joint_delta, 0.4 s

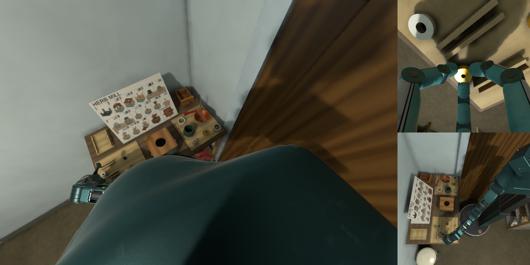R joints -50 23 69 -20 -57 -148, 417 361 825, 0 0 -100, -91 -41 0, 20, tips 0 -18 151, 15 9 151, -16 9 151. Torso joints 747. Base. Camera 83 -34 1621, 38 -25 -89, -55 -84 0

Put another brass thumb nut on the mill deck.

R500500502500498499484t500518491i478488487m522488487 B500500500
